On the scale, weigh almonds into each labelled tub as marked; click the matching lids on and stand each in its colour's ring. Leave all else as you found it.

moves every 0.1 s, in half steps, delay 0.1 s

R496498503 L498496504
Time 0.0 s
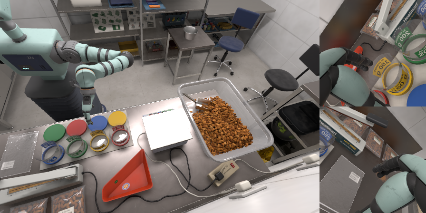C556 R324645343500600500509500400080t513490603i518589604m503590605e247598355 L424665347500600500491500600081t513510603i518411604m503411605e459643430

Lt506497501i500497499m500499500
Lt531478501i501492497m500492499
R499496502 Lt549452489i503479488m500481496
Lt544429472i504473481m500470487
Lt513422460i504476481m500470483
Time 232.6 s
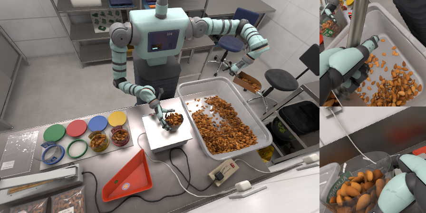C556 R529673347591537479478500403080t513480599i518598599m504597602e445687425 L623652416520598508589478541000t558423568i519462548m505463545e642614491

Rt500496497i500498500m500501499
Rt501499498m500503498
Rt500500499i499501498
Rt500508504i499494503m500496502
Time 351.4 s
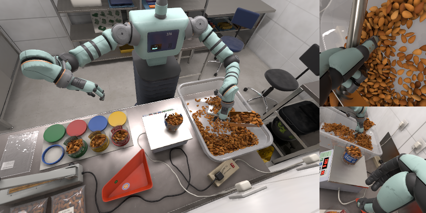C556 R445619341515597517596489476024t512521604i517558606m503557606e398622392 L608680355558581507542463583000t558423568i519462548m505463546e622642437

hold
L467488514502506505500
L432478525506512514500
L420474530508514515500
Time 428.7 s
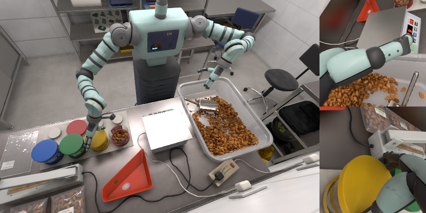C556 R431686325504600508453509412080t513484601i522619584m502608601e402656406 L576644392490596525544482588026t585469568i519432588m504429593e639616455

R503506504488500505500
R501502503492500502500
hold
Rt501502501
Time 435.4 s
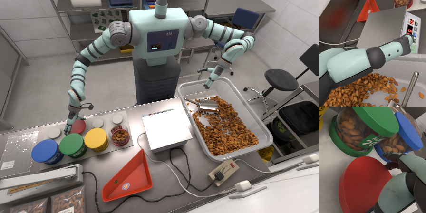C556 R393701347500600500453500412080t512484600i522619584m503609600e389657441 L576644392490596524544482588026t585469568i519432588m504429593e638616455

hold
R502460501
R502424501
R501414503
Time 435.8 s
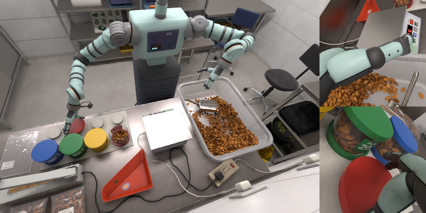C556 R393698347500600500453500412080t512484600i522619584m503609600e388656440 L576644392490596525544482588026t585469568i519432588m504429593e638616455

R504418502
R529436497503500499500
R558458490505500498500
R582478483505500498500
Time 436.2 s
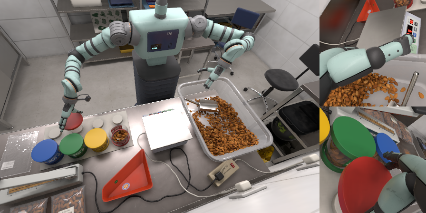C556 R397681346500600501453501412080t512484601i522619584m503609601e384649437 L576644392490596524544482588026t585469568i519432588m504429593e638616455

R597492479505498498500
R604496479505498498500e527510428
R603496480506500497500e535516426
R603496480505500496500e542516425
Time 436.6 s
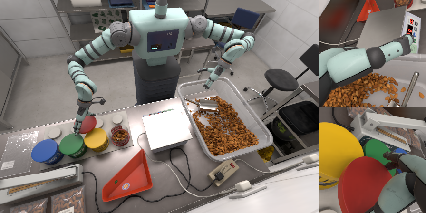C556 R419679341501600505454505412080t512484601i522619584m503609601e388648423 L576644392490596525544482588026t585469568i519432588m504429593e638616455

R603496480505500496500e549516424
R603496480506500497500e558516425
R603496480505498498500e565516428
R597498479504498497500
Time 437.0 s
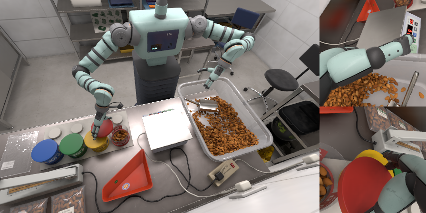C556 R441679336503599510453510412080t512484601i522619584m503608601e398652407 L576644392490596524544482588026t585469568i519432588m504429593e639616455

R584502483504500497500
R549502492
R516498500501500498500
hold
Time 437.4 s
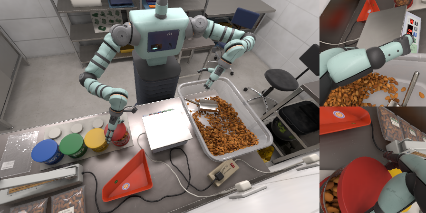C556 R456680333503599512454512412080t512484601i522619584m503608601e410654396 L576644392490596525544482588026t585469568i519432588m504429593e638616455

hold
hold
hold
R507508499502500496500
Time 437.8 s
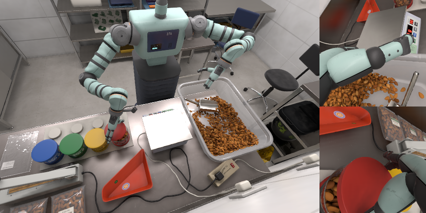C556 R456680333504599513454513412080t512485601i522619584m503608601e411654396 L576644392490596524544482588026t585469568i519432588m504429593e639616455

R515516497503500495500
R510518498t505502501
R504514502t504502501
R502508505
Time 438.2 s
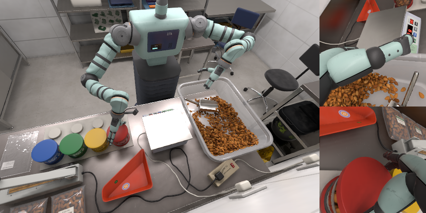C556 R458683333506599514454515412080t512485601i522619584m503608601e412656396 L576644392490596524544482588026t585469568i519432588m504429593e639616455

R501500507
R502498508497500501500
R504500509496500503500t503501501
R504502509494500503500m500499501
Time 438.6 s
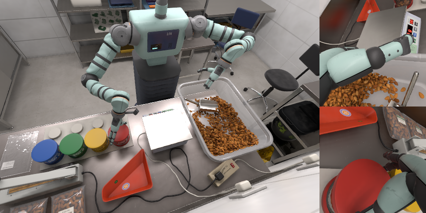C556 R458685334506599513454514412080t516486602i522619584m503606602e412656397 L576644392490596524544482588026t585469568i519432588m504429593e639616455

R502504505490500506500m500497501
R500508504487500507500
R500508504488500505500t499500500m500497501
Rt497502500
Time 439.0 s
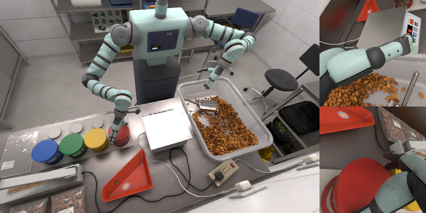C556 R459687334501600505454505412080t519486602i522619584m502606602e412658398 L576644392490596524544482588026t585469568i519432588m504429593e639616455

R501500503497500501500t495503501
hold
hold
Rt504496498m500506497
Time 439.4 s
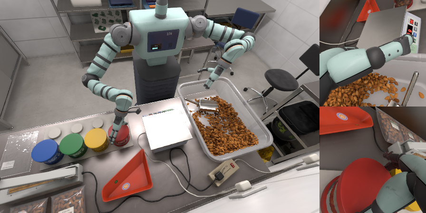C556 R459687334500600503454503411080t515485602i522619584m502606601e412658399 L576644392490596524544482588026t585469568i519432588m504429593e638616455

Rt509493496
Rt509492496m500506497
Rt505495497m500506496
Rt498497499m501505497
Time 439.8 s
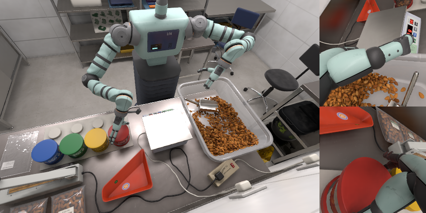C556 R459687334500600503454503411080t523479599i522619584m502613598e412659399 L576644392490596524544482588026t585469568i519432588m504429593e639616455

Rt494499500
Rt495499500
Rt494499500
Rt495499500
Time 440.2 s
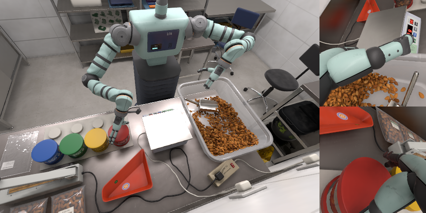C556 R459687334500600503454503411080t519477598i522619584m503617596e412659399 L576644392490596524544482588026t585469568i519432588m504429593e639616455

hold
hold
R499476502i500498502
R499456502497500501500
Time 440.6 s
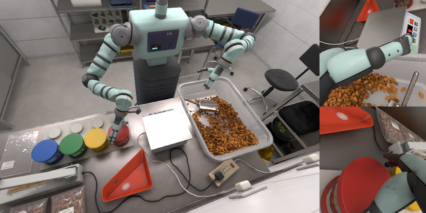C556 R459687334500600503454503411080t515480599i522619584m503617596e412659399 L576644392490596524544482588026t585469568i519432588m504429593e639616455

R501450503495500502500
R501452503496500500500
R498470504
R499488502
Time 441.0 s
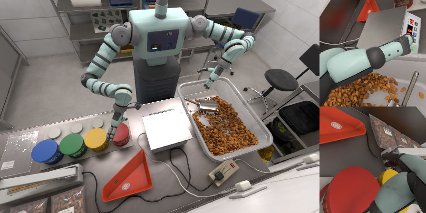C556 R459677334500600500454500411080t514478598i522617586m503617596e412656397 L576644392490596524544482588026t585469568i519432588m504429593e639616455

hold
hold
hold
Rt513508503i500500499m500501499
Rt541535502i500502498m500504497
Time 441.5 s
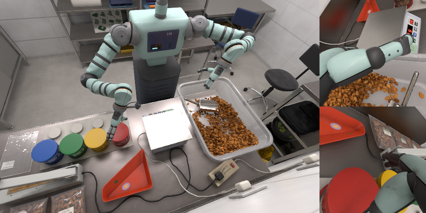C556 R459677334500600500454500411080t514478598i522617586m503617596e412656396 L576644392490596524544482588026t585469568i519432588m504429593e639616455

Rt553565488i501503496m500507495
Rt536587470i501504496m500510492
Rt499583462m500507494
Rt480556472m500505495
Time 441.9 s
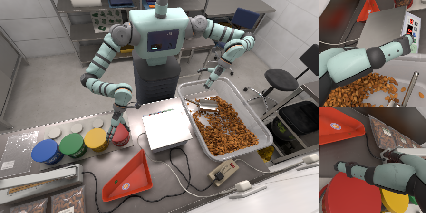C556 R459677334500600500454500411078t568531591i522619583m503624591e412656396 L576644392490596524544482588026t585469568i519432588m504429593e639616455

Rt481525488
Rt491504500i497490510m500495504
Rt495489509i492467523m500464519
Rt489476511i492440525m500424508
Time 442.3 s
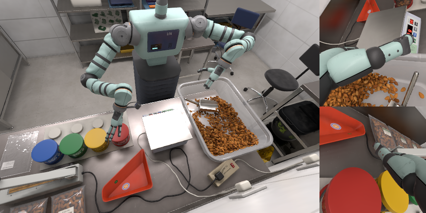C556 R459677334500600500454500411024t551584565i521616586m503625589e412656396 L576644392490596524544482588026t585469568i519432588m504429593e639616455

Rt479466507i495433515m502418477
Rt473464497i499448503m502442459
Rt479474494i500472497
Rt488484495
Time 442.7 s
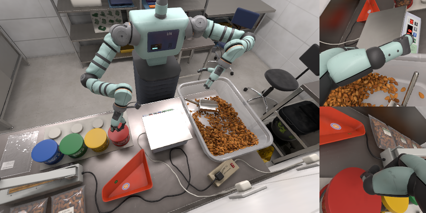C556 R459677334500600500454500411000t532555574i514553608m504541578e412656396 L576644392490596524544482588026t585469568i519432588m504429593e639616455

Rt494493497i500495499m500499495
R497498501i500497499
R488506496t499499499i500498499
R479516493t498499498i500499500
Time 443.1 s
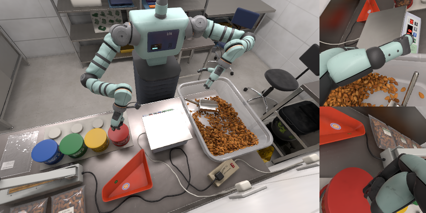C556 R458677334500600500454500411000t519538569i514541605m505537563e411656396 L576644392490596524544482588026t585469568i519432588m504429593e639616455

R484526496
R494530499i500499500
R499528502
R501526503
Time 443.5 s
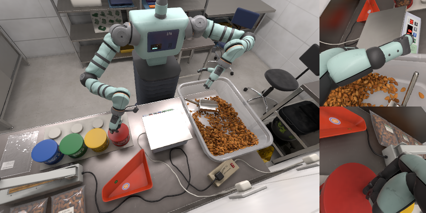C556 R456683333500600500454501411000t518538567i514540605m505537563e410657399 L576644392490596524544482588026t585469568i519432588m504429593e639616455

R500524504500500500500i500501500
R502528505
R501530503
R501526503i500501500
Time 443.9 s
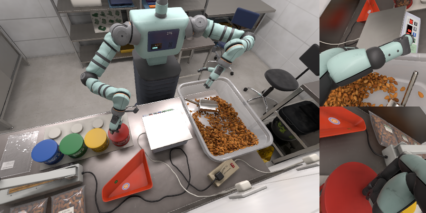C556 R456684332500600498453498412000t518537567i515538604m505537563e410657400 L576644393490596524544483588026t585469568i519432588m504429593e638616455

R502512505i499503501
R502496505i499504501
R501480503
R495464502500500500500
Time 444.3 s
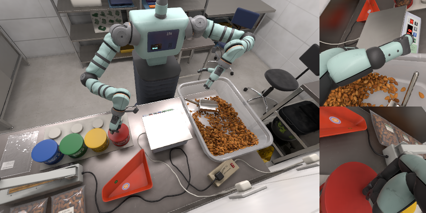C556 R456684333500600500454500411000t518537567i515539604m505537563e410658399 L576644392490596525544482588026t585469568i519432588m504429593e638616455

R463468494i500501500
R430482483
R413488476i500501500
R410492473i500501500
